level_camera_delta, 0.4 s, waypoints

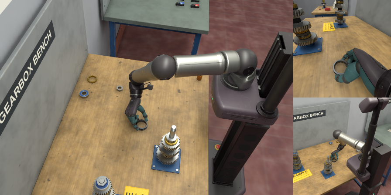R 51 1220 861, 45 82 -35, -62 0 -78, 37, tips 15 10 125, 15 82 126, 6 43 74, -10 40 66, -21 39 59. Base. Camera 1236, 5 76 65, 100 -6 0

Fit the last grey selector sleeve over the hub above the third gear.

R500489500500500500483t501517498i502483498m500500495r500500495l501501496
